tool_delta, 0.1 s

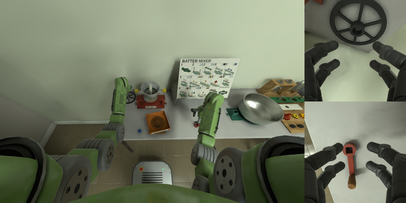R 347 716 341, -1 100 1, 5 -1 100, 38, tips 18 -27 147, 18 27 147, -18 27 146, -18 -27 147. L -232 692 590, -13 88 46, -90 9 -42, 55, tips 18 35 147, 18 -35 146, -18 -36 147, -18 35 147. Base. Head 0 55. Camera 809, 0 82 58, 100 0 0

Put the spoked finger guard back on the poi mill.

R482488509501499496501t500500500i500501500m500501501r500500500 L506501520501492513499t500500500i500500500m500500500r500500500 B500500500 E500500
